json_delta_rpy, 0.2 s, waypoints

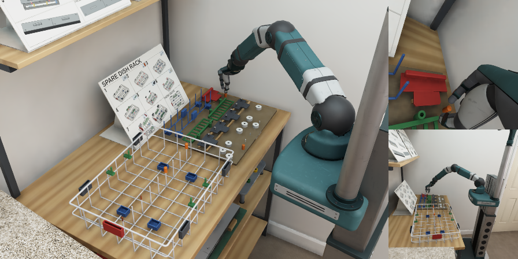R 671 -396 76, 0 1 -100, 83 -56 -1, 11, tips 15 29 124, 15 66 126, 7 44 74. Base. Camera -190 963 998, 49 -65 -58, -79 -61 0

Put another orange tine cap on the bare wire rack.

{"arm": {"position": {"x": 7.5, "y": -36.5, "z": -12.1}, "rotation": {"roll": -0.4, "pitch": -0.2, "yaw": -2.0}, "thumb": {"thumb_x": 0.1, "thumb_y": 0.0, "thumb_z": 0.1}, "index": {"index_x": -0.2, "index_y": 0.6, "index_z": 0.0}, "middle": {"middle_x": -0.1, "middle_y": 0.0, "middle_z": -0.8}}, "base": {"forward": 0.6, "left": 0.0, "turn_left": 0.1}}
